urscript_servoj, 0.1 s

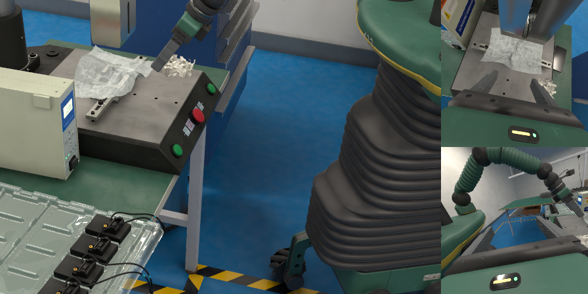R joints 75 50 26 115 38 87 27, 341 -246 1025, 17 98 -7, 99 -17 0, 110. L joints -29 53 -10 72 23 25 160, 686 -83 931, 47 -25 -85, -46 -89 0, 85. Torso joints 636. Camera 931 1366 1689, -22 -79 -57, -97 22 6
servoj([1.3065, 0.8741, 0.4624, 2.0018, 0.6554, 1.5224, 0.4703]) # right
rq_move(0) # right
servoj([-0.5073, 0.9190, -0.1802, 1.2531, 0.4007, 0.4346, 2.7856]) # left
rq_move(58) # left
set_torso([0.636])

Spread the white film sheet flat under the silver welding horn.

servoj([1.3054, 0.8748, 0.4621, 2.0004, 0.6562, 1.5211, 0.4712]) # right
servoj([-0.5000, 0.8901, -0.1677, 1.2725, 0.3119, 0.5055, 2.8550]) # left
